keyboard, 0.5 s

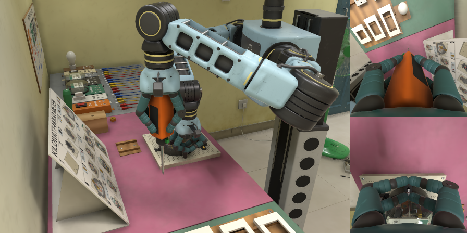R 34 559 850, 0 100 0, -94 0 -35, 0, tips 18 -6 109, 19 7 109, -19 7 109, -19 -8 109. L -34 310 584, 0 100 0, -100 0 0, 19, tips 19 17 130, 19 -18 130, -19 -17 130, -19 17 130. Base. Camera 612, -1 45 89, 100 1 0

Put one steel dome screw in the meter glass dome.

R> d1 f8 L> x15 middle 0 -1 0
